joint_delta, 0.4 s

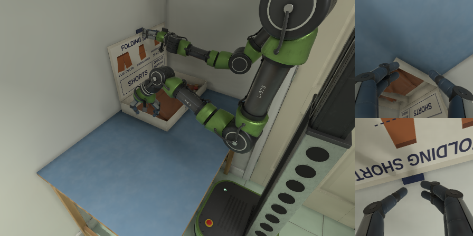R joints -8 23 76 -78 -47 -4, 829 -218 423, 100 2 8, -3 99 17, 26, tips 0 -22 145, 12 22 146, -12 22 146. L joints -6 -1 111 -17 -68 -136, 543 177 226, 18 -19 -97, 84 54 5, 59, tips 0 39 146, 12 -38 146, -12 -38 147. Torso joints 772. Base. Camera 46 737 822, 39 -66 -65, -85 -52 2

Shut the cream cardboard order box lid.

R500492525540494458503t500497501i500501500m500501500 L496572397505580612501t500500500i500500500m500500500 B500500500
